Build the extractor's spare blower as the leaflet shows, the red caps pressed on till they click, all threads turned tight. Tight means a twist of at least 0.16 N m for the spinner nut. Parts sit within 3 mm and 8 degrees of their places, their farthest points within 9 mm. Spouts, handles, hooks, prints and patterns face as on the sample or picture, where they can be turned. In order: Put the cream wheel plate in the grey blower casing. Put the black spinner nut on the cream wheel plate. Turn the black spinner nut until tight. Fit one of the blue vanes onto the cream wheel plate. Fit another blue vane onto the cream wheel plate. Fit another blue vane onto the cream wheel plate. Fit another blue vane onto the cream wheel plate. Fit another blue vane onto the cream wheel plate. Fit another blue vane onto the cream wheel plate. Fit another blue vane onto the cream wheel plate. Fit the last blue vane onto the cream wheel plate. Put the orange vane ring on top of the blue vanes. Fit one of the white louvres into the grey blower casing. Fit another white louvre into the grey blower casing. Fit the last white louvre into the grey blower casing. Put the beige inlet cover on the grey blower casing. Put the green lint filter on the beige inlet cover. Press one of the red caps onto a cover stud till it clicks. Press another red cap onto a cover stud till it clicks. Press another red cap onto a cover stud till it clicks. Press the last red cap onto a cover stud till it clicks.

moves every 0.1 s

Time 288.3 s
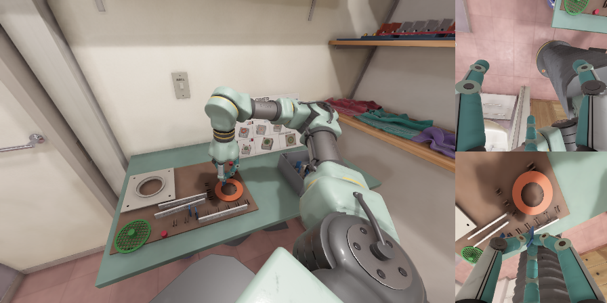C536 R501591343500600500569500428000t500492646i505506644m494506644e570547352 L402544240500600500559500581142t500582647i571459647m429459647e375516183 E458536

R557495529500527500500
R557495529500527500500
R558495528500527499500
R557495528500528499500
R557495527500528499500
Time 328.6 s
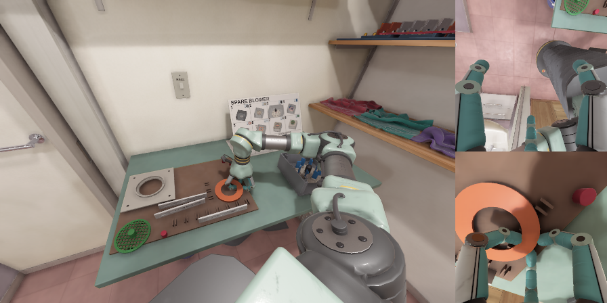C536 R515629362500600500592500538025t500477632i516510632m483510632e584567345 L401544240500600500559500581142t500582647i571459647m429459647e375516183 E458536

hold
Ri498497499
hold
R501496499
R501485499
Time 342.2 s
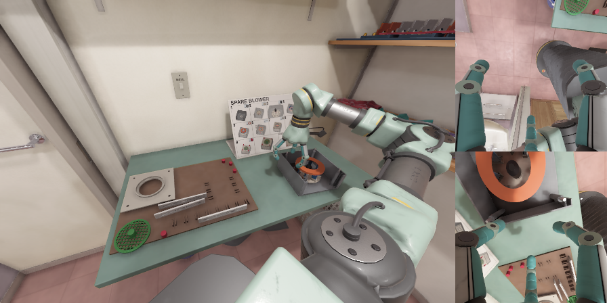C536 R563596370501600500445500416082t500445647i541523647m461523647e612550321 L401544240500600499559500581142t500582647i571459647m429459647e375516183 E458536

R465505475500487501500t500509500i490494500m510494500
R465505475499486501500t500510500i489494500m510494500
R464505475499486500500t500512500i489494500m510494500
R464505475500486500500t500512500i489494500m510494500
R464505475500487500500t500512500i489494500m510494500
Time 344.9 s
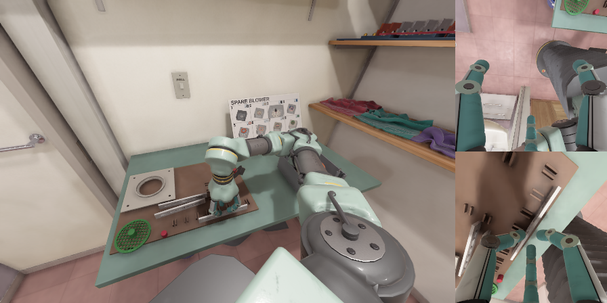C536 R498616327500600500531500405022t500481647i516509646m483510646e561568355 L402544240500600500559500581142t500582647i571459647m429459647e375516183 E458536

hold
R501499499
R501499500
hold
hold
R501499499
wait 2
R501507499
R502514499
R502518499
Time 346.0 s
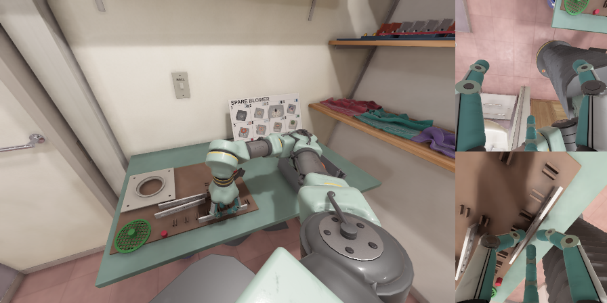C536 R499619327500600500531500405022t500481647i516509646m483510646e562570354 L402544240500600500559500581142t500582647i571459647m429459647e375516183 E458536

R501515499
R501509499
hold
hold
hold
Rt500505500i497498500m503498500
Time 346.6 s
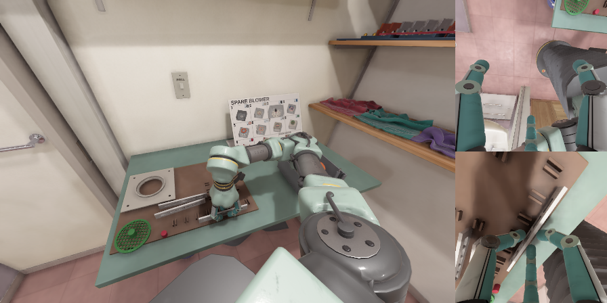C536 R499623327500600500531500405022t500481647i516509646m483510646e563572354 L402544240500600500559500581142t500582647i571459647m429459647e375516183 E458536

Rm504498500
Rt500505500i496498500m504498500
Rt500505500i496498500m504498500
Rt500505500i496498500m504498500
Rt500505500i496498500m504498500
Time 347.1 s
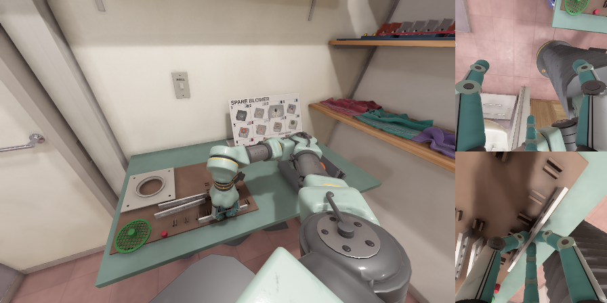C536 R499623327500600500531500405010t500488647i512507647m488507647e563572354 L402544240500600500559500581142t500582647i571459647m429459647e375516183 E458536

Rt500500499i496497500m500499500
Ri495497500
Ri495496499
Rt500502499i499498499m502499499
Rt500511495i490493493m512493493
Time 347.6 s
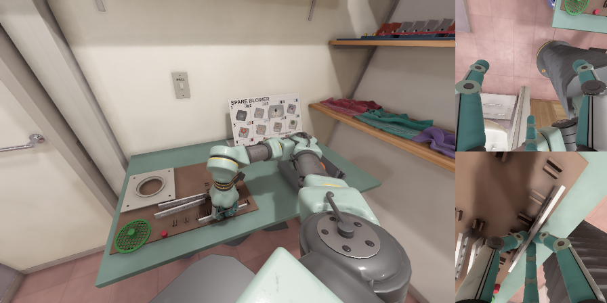C536 R499623327500600500531500405008t500487647i508506647m489507647e563572354 L402544240500600500559500581142t500582647i571459647m429459647e375516183 E458536

Rt500520489i480487484m522487485
Rt500524485i474484477m526484479
Ri476483480m521485483
Ri477484480m522485481
hold
hold
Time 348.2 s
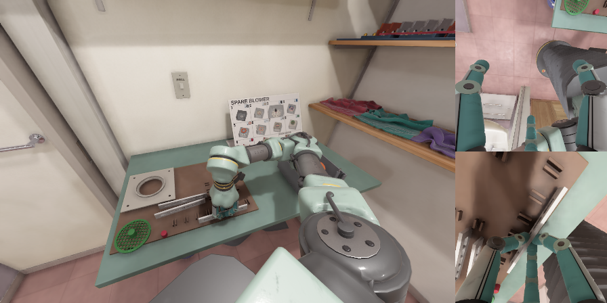C536 R499623327500600500531500405001t500489646i505505645m494505644e563572354 L402544240500600500559500581142t500582647i571459647m429459647e375516183 E458536

R501485499500501500500
R504472500500503500500i478483481
R513462503500515500500
R524462506500529500500
R534467510500539500500
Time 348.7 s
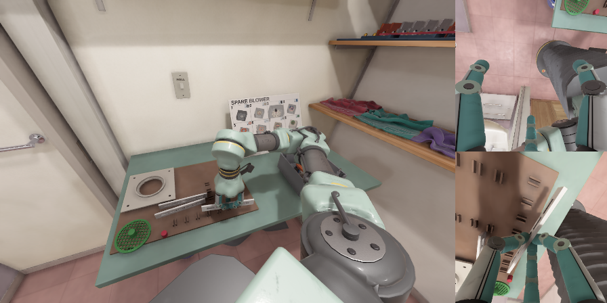C536 R503612328500600500515500401001t500489646i505505645m494505644e567566353 L402544240500600500559500581142t500582647i571459647m429459647e375516183 E458536

R540474512500542500500
R544481513499542500500
R546485513500542500500
R547488513500542500500
R547489513500542500500i479482481
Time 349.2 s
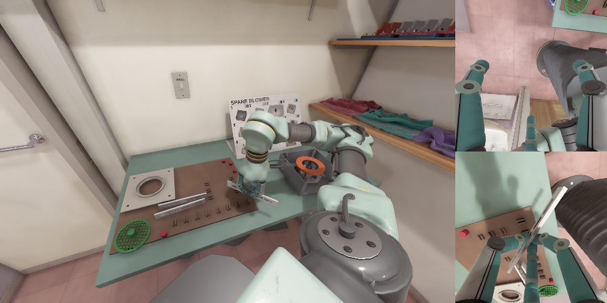C536 R521603334500600500451500413001t500489646i505505645m495505644e590559342 L401544240500600500559500581142t500582647i571459647m429459647e375516183 E458536

R547491513500542499500
R547491514500542499500
R547491514500542499500
R548491514500542500500
R548491513501542500500e531483457
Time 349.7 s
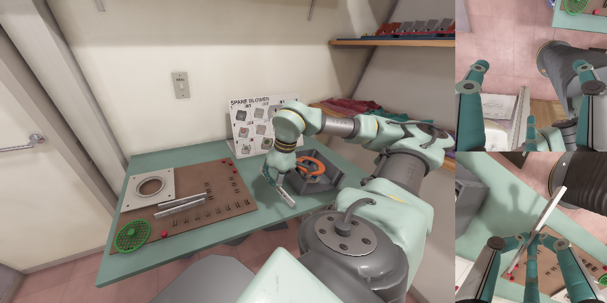C536 R545599341500600499405500468001t500489646i505505645m495505644e610548323 L401544240500600500559500581142t500582647i571459647m429459647e375516183 E458536

R548491513501543500500
R547491513501543500500
R547491514500542500500
R547491514500542499500
R547491513500542499500t499523486i480481481
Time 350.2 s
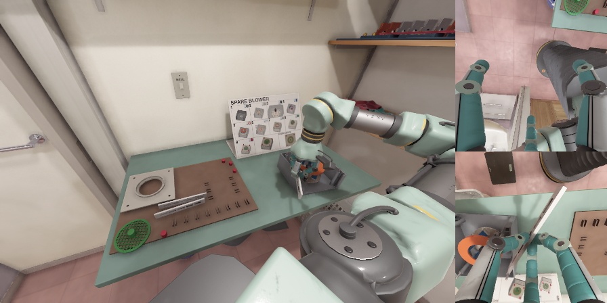C536 R564596347500600500404500527001t500489646i505505645m495505644e620543305 L401544240500600500559500581142t500582647i571459647m429459647e375516183 E458536

R547491513500542499500e510498477
R547491513501542500500
R547492514501542500500
R547494513501542499500
R547500513500542499500
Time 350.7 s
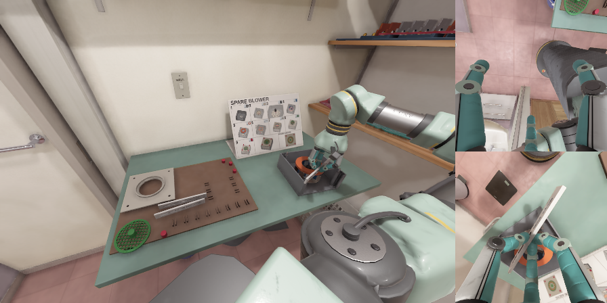C536 R587593354500600500447500585001t500489646i505505645m495505644e624542295 L401544240500600500559500581142t500582647i571459647m429459647e374516183 E458536

R543507512500540499500
R531517508501530500500
R517522504501518500500
R506517500501508500500e502514499
Rt499523486i481480482e501508500
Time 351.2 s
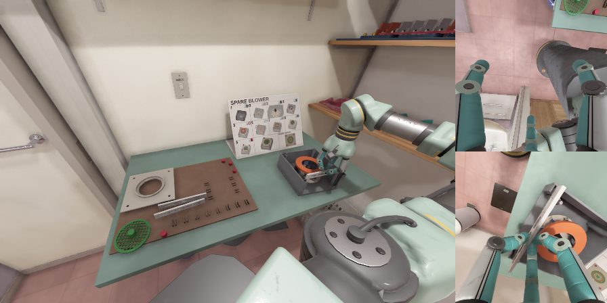C536 R598601357500600500480500598001t500489646i505505645m495505644e625546292 L401544240500600500559500581142t500582647i571459647m429459647e374516183 E458536

hold
hold
R500499499t499523486
Rt499523486
Rt499523485
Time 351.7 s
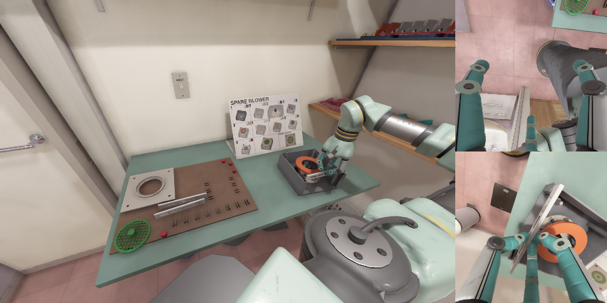C536 R598601357500600500480500598001t500489646i506504645m495505644e625547292 L401544240500600500559500581142t500582647i571459647m429459647e374516183 E458536

Rt499523485
Rt499523485
Rt499523485
Rt499523485
Rt499523485
Rt499523485
R500498498t499523485i481480482
Rt499523485
Rt498523485m521485482
Rt498523485
Rt498523485
Rt498523486
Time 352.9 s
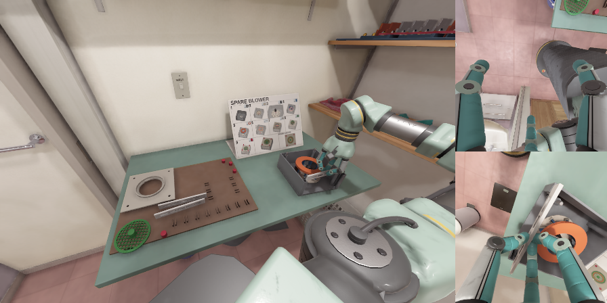C536 R598601357500600500480500598001t500489646i506504645m495505644e625546292 L401544240500600500559500581142t500582647i571459647m429459647e374516183 E458536

Rt498523486i482480483
R500498498499502499500t498523486
R500499498499505498500t498523485m521485481
R500501498499507497500t498523485
R500504498t498523485i481481483
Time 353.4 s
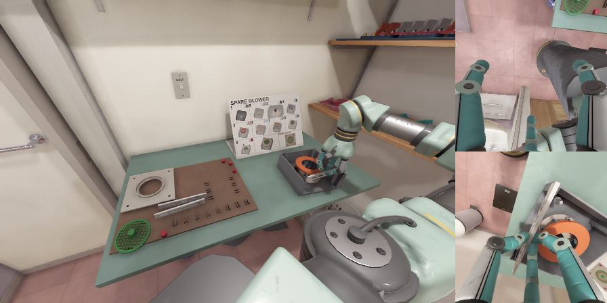C536 R598601357502600499485501599001t500489646i507504645m496505643e625546293 L401544240500600500559500581142t500582647i571459647m429459647e374516183 E458536

R500505498t498523485
R499504498500501501500t498523485m520484481
R499504498499501502500t498523485
R500505499499500503500t499523485
R501506499499500504500t499523485i481482483
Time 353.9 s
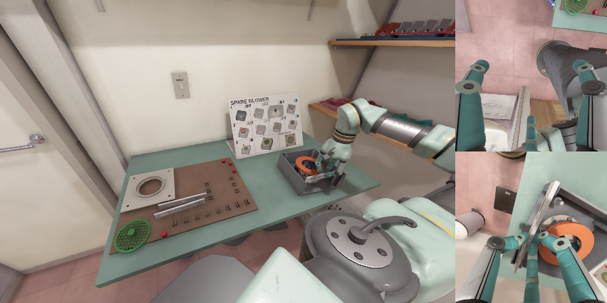C536 R598603357501600498487502599001t500489646i507504645m496505643e625547293 L401544240500600500559500581142t500582647i571459647m429459647e374516183 E458536

R501506499t499523486m520483482
Rt498523486m520485483
Rt498523486
Rt498523486
Rt498523486
R500504499t498523485
R500501499t498523485
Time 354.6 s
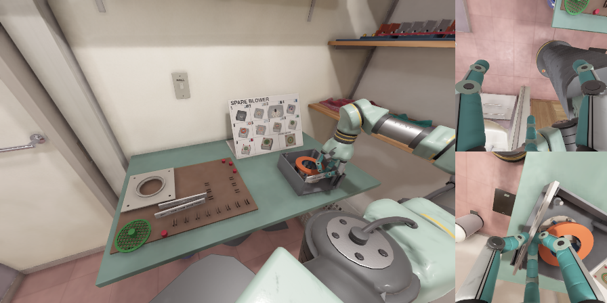C536 R598603357498600498487502599001t500489645i507504645m497505643e625548294 L401545240500600500559500581142t500582647i571459647m429459647e375516184 E458536

R500497499500501500500t498523486
R500493499502505499500t498523486
R500491499503507498500t498523486
R500492498t498523485
R500495498t498524485
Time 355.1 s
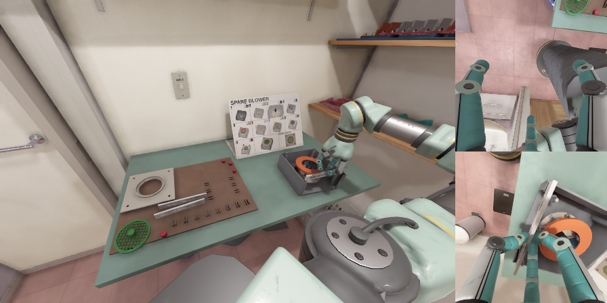C536 R598601357500600500494500600001t500489646i507503646m497505643e625547292 L401544240500600499559500581142t500582647i571459647m429459647e374516183 E458536

Rt498524485
Rt498524485
Rt498524485
R500499499500501499500t498524485
R501499499499502498500t498524485
R501500499498503498500t498524485
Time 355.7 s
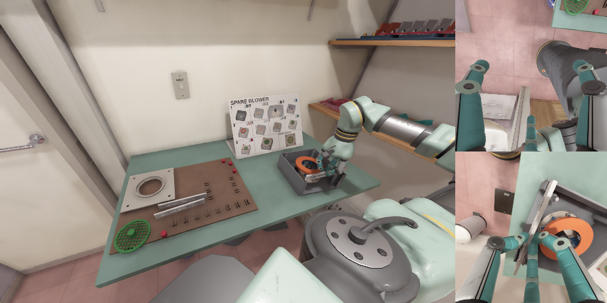C536 R598601357501600499495501600001t500489646i507503646m497505643e625547292 L401544240500600500559500581142t500582647i571459647m429459647e374516183 E458536

R501503499t498524485
R500504499t498524485
R499504498t498524485
R499504498500500501500t498524485
R500505498499500503500t498524485
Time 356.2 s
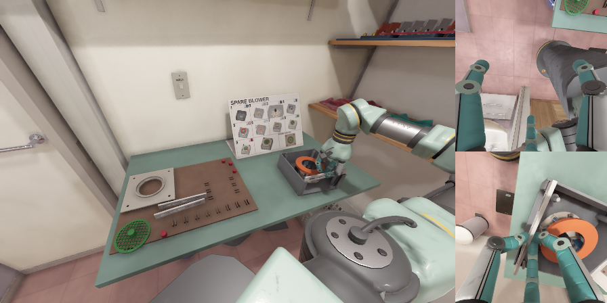C536 R598604357501600498497502600001t500489646i507503646m497505643e625547293 L401544240500600500559500581142t500582647i571459647m429459647e374516183 E458536

R501506499499500504500t498524485
Rt498524485
R500501499500500502500t498524485
Rt498524485
Rt498524485
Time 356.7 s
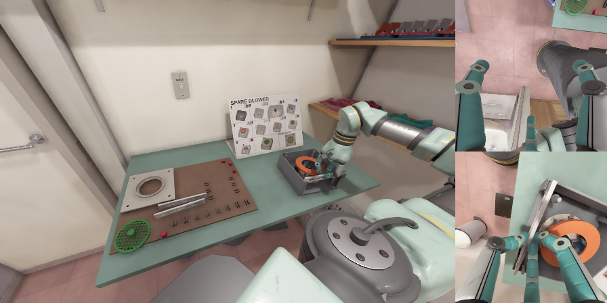C536 R598606357497600497497503600001t500489646i507503646m497505643e625548293 L401544240500600500559500581142t500582647i571459647m429459647e374516183 E458536

Rt498524485
R500502498t498524485
R500510498t498524485
R500519499t498524485
R500525499t498524485e501513500
R500527499t498524485e500513502
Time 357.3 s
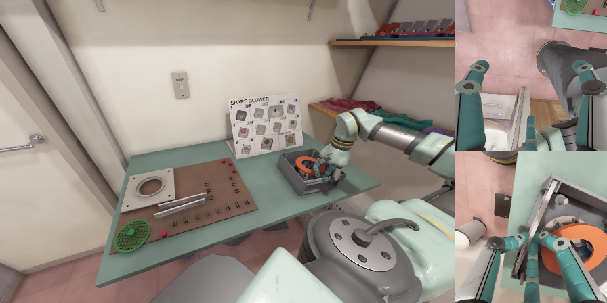C536 R598612357497600497497503600001t500489646i507503646m497505643e625551293 L401544240500600500559500581142t500582647i571459647m429459647e374516183 E458536

R500526499t498524485i481483484e501516501
R500524499t498524485e501515501
R500518499t498524485e499516501
R500512499t498524485e499512502
R500505499t498524485
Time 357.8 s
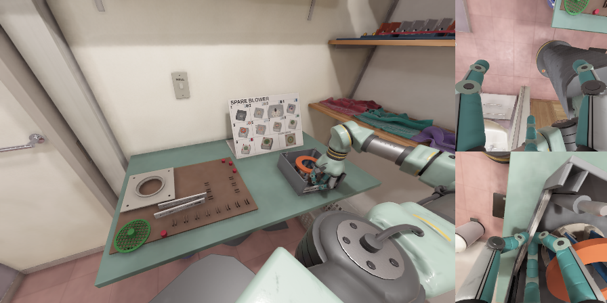C536 R598621357497600497497503600001t500489646i507503646m497505643e625557293 L401544240500600500559500581142t500582647i571459647m429459647e375516183 E458536

Rt498524485
Rt498524485
Rt498524485
Rt498524485
Rt499515492i488489491m512491490
Rt500503499i498498499m502498499
R501498499t500499500i501501500m499501500
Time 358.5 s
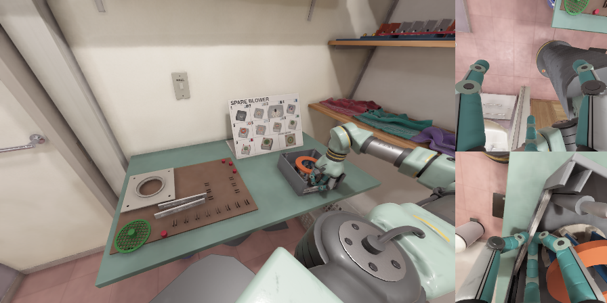C536 R598622357497600497496503600002t500488646i507504646m496506643e625558293 L401545240500600500559500581142t500582647i571459647m429459647e374516183 E458536

Rt500498500i502501500m498501500
R500494499t500497500i503501500m497501500
R500481499t500495499i507504499m494502500
R498464498500497500500t500494500i508505500m490503502
R494449497500490500500t500496500i507506500m491502502
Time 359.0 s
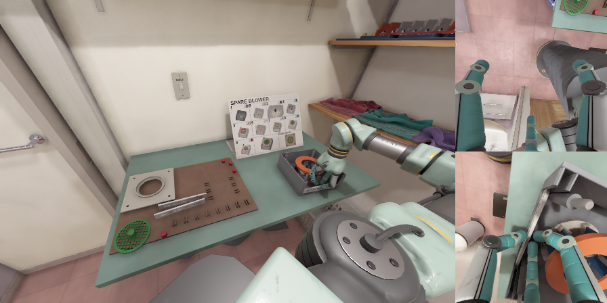C536 R598617357497600497496503600014t500482646i514507646m491508644e625556293 L401544240500600499559500581142t500582647i571459647m429459647e374516183 E458536

R486443496501481500500t500499501i503503501
R475444494501471500500m497500501e496476508
R463452492501465501500m498500501e494481513
R451465490501461501500i499499500e492488519
R444479488501460501500e490493524
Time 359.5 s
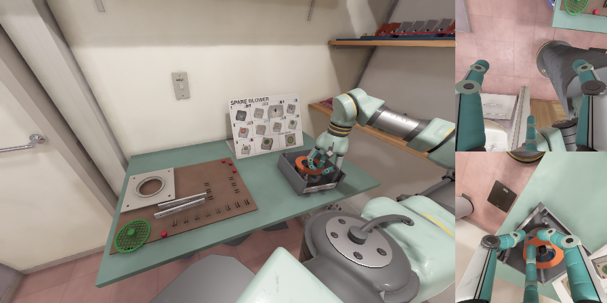C536 R586595355498600498454501589022t500481647i517510647m484509646e624546297 L401544240500600500559500581142t500582647i571459647m429459647e374516183 E458536

R440492487501460501500e487502531
R438500486500460501500
R438505487501460501500
R438507487501460501500
R438507487501460501500
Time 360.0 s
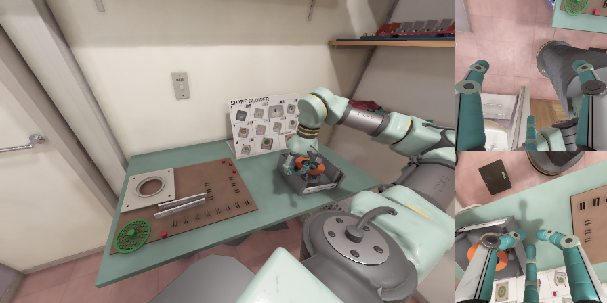C536 R558595350499600498410500544021t500481647i516509646m484509646e617548312 L401544240500600500559500581142t500582647i571459647m429459647e375516183 E458536

R438507487501460501500
R438507487500460501500
R438507487500460501500
R438507486501460501500
R438507486501460501500
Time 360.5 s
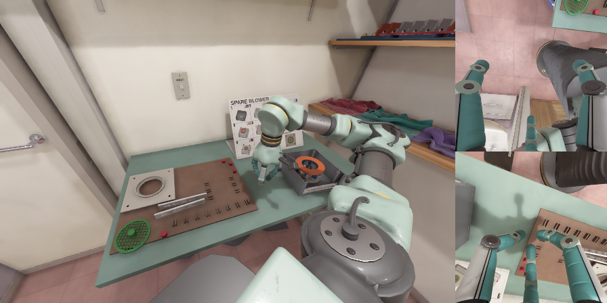C536 R530598345499600498401499483021t500481647i516509646m484509646e599555335 L401544240500600499559500581142t500582647i571459647m429459647e375516183 E458536

R438507487501461501500
R438507487501461500500
R438507487501460500500
R438507487501460500500e432505528
R438507487501460501500
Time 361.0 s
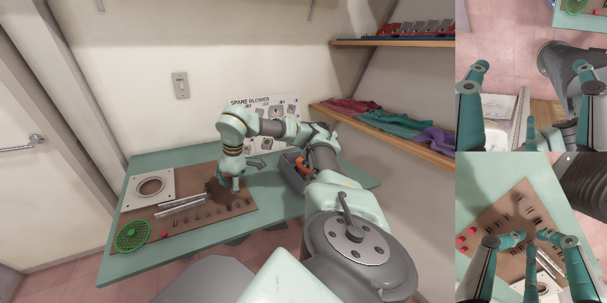C536 R502602340500600499430499428021t500481647i516509646m484509646e569561353 L402544240500600500559500581142t500582647i571459647m429459647e375516183 E458536

R439507487501460501500
R439507487500460501500
R439507487500460500500
R439507487501461500500
R440510487501461501500
